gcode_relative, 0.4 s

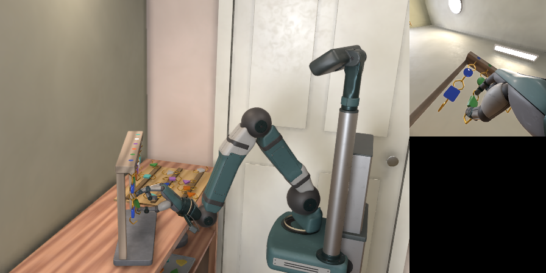R 530 326 171, 81 57 -16, 16 5 99, 22, tips 15 21 124, 15 71 126, 6 44 68. Base. Camera -97 1491 798, 32 -90 -30, -94 -34 3

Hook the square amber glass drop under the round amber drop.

G91 G1 X-35.9 Y-25.6 Z2.0 A0.0 B0.0 C0.0 S20.5
M100 (thumb) 0.1 1.2 0.0
